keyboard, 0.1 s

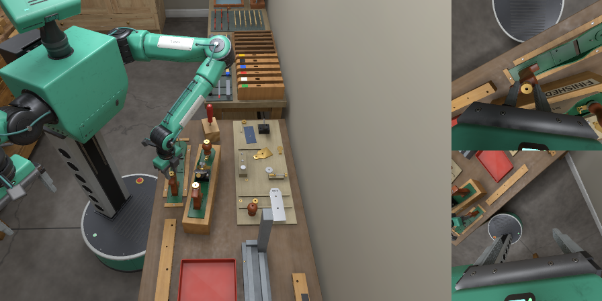R -447 593 348, 0 100 0, -44 0 -90, 110. L -230 980 729, -1 100 0, 59 1 81, 31. Base. Camera 1116, -1 76 65, 100 1 0

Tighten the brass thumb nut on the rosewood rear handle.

L> q12
